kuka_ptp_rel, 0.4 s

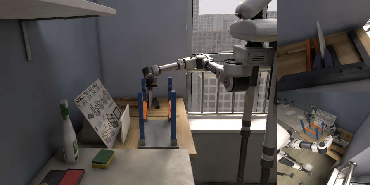R joints 76 99 -98 93 -124 95 107, 716 -428 118, 0 -71 -71, -100 -1 0, 8. Torso joints 674. Base. Camera 596 1189 579, 12 -95 -28, -99 -11 -5

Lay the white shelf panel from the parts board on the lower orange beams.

PTP_REL {A1 0.18, A2 1.21, A3 1.21, A4 -0.06, A5 1.14, A6 0.70, A7 -0.95}
GRIP(0.2)
